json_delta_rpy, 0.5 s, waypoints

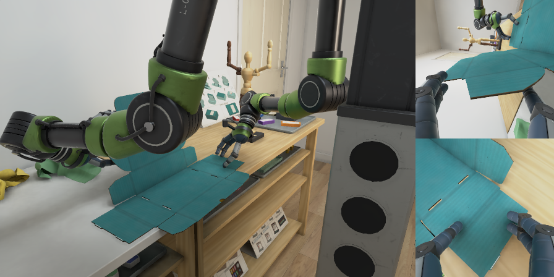R 392 -231 25, 43 37 -82, 72 -69 7, 77, tips 0 -48 146, 12 46 146, -12 46 147. L 522 139 177, 10 -99 -3, 0 3 -100, 126, tips 0 74 145, 12 -72 147, -12 -72 147. Base. Camera -161 576 436, 58 -75 -32, -79 -61 -1

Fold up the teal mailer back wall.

{"right": {"position": {"x": 0.7, "y": 2.0, "z": -13.6}, "rotation": {"roll": -0.1, "pitch": 0.0, "yaw": 0.0}, "thumb": {"thumb_x": 0.0, "thumb_y": -0.2, "thumb_z": 0.0}, "index": {"index_x": 0.0, "index_y": 0.3, "index_z": 0.2}, "middle": {"middle_x": 0.0, "middle_y": 0.3, "middle_z": 0.2}}, "left": {"position": {"x": -56.9, "y": -0.6, "z": 6.3}, "rotation": {"roll": -3.1, "pitch": -0.4, "yaw": -7.7}, "thumb": {"thumb_x": 0.0, "thumb_y": -0.1, "thumb_z": 0.0}, "index": {"index_x": 0.0, "index_y": -0.3, "index_z": -0.4}, "middle": {"middle_x": 0.0, "middle_y": -0.3, "middle_z": -0.4}}, "base": {"forward": -0.1, "left": 0.5, "turn_left": 0.1}}
